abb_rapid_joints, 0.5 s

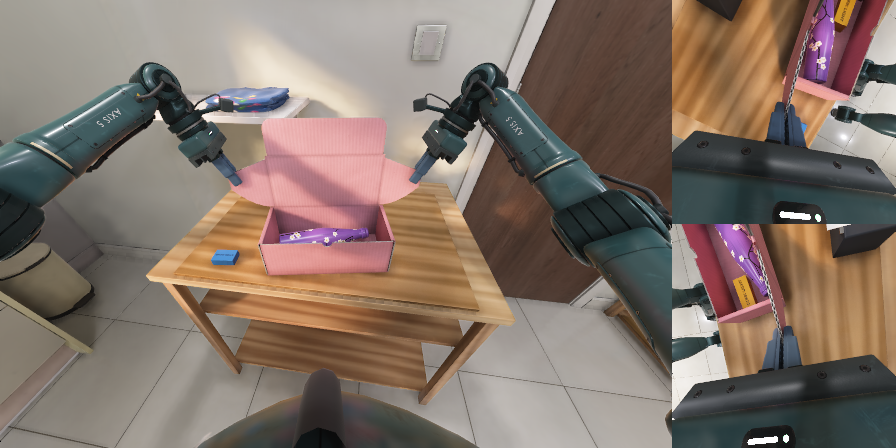R joints 82 30 -46 58 -97 105 -56, 601 -220 200, 6 41 -91, 99 -13 0, 2. L joints 92 33 -72 55 -78 95 -59, 607 209 202, 5 -41 -91, -99 -11 -1, 2. Torso joints 252. Base. Head -3 39. Camera 115 -4 452, 78 -4 -63, -5 -100 0
T_ROB_R: MoveAbsJ [81.5,29.7,-46.4,57.5,-97.3,105.2,-56.5], vmax, fine, tool0;
T_ROB_R: g_MoveTo 2.3;
T_ROB_L: MoveAbsJ [92.5,32.5,-71.5,54.8,-78.4,94.7,-58.6], vmax, fine, tool0;
T_ROB_L: g_MoveTo 2.3;
Set_torso [252.1];
Set_base [0.0,0.0,0.0];
Set_head [-2.8,38.7];

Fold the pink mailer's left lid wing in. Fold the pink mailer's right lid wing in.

T_ROB_R: MoveAbsJ [74.9,37.1,-44.2,80.5,-99.5,100.1,-24.0], vmax, fine, tool0;
T_ROB_R: g_MoveTo 4.0;
T_ROB_L: MoveAbsJ [91.0,42.5,-72.2,78.5,-82.9,85.6,-25.2], vmax, fine, tool0;
T_ROB_L: g_MoveTo 4.0;
Set_base [0.0,0.2,0.0];
